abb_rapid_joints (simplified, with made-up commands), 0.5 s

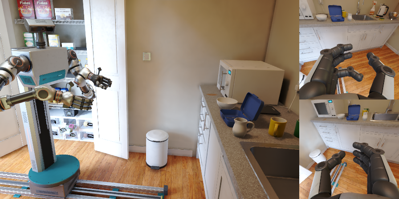R joints 32 61 -32 116 63 -32 97, 682 -311 1088, 76 56 -31, 59 -81 -1, 19, tips 0 -19 145, 23 18 146, 0 17 146, -23 17 147. L joints 25 3 -51 122 -29 -84 132, 595 46 1085, 95 -9 -30, -9 -100 0, 38, tips 0 57 145, 23 -1 142, 0 1 140, -23 22 98. Torso joints 723. Base. Camera 1390 -1236 1493, -33 89 -32, 93 36 1
T_ROB_R: MoveAbsJ [32.1,60.5,-32.4,116.3,62.9,-31.8,96.7], v10, fine, tool0;
T_ROB_R: g_MoveTo 18.7;
T_ROB_R: Set_thumb [0.0,-19.0,144.7];
T_ROB_R: Set_index [23.0,17.9,146.3];
T_ROB_R: Set_middle [0.0,17.4,146.4];
T_ROB_R: Set_ring [-23.0,17.5,146.6];
T_ROB_L: MoveAbsJ [25.5,3.4,-51.2,122.2,-29.1,-83.8,131.8], v10, fine, tool0;
T_ROB_L: g_MoveTo 38.0;
T_ROB_L: Set_thumb [0.0,56.6,144.7];
T_ROB_L: Set_index [23.0,-0.9,141.5];
T_ROB_L: Set_middle [0.0,0.8,140.4];
T_ROB_L: Set_ring [-23.0,21.6,97.8];
Set_torso [723.0];
Set_base [0.0,0.0,0.0];

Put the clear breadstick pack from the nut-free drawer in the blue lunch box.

T_ROB_R: MoveAbsJ [32.3,60.4,-32.5,116.1,62.9,-31.9,96.7], v60, fine, tool0;
T_ROB_R: g_MoveTo 19.5;
T_ROB_R: Set_thumb [0.0,-19.5,144.8];
T_ROB_R: Set_index [23.0,18.2,146.1];
T_ROB_R: Set_middle [0.0,17.1,146.1];
T_ROB_R: Set_ring [-23.0,17.3,146.0];
T_ROB_L: MoveAbsJ [25.5,3.4,-51.1,122.2,-29.0,-83.7,131.8], v60, fine, tool0;
T_ROB_L: g_MoveTo 37.5;
T_ROB_L: Set_thumb [0.0,56.2,144.8];
T_ROB_L: Set_index [23.0,-0.7,141.5];
T_ROB_L: Set_middle [0.0,1.0,140.0];
T_ROB_L: Set_ring [-23.0,21.5,98.1];
Set_base [-28.0,-7.0,-0.1];
